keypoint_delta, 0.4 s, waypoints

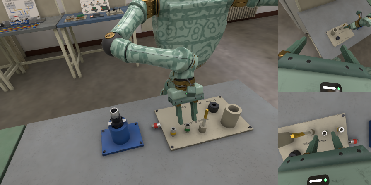R 134 447 385, 8 93 -35, -97 -1 -23, 42. L 515 140 557, -33 73 -60, -89 -2 46, 110. Base. Camera 1363, -6 62 78, 100 9 0

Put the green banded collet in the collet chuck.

R499517493503499498503500498 L500500500 B500500500
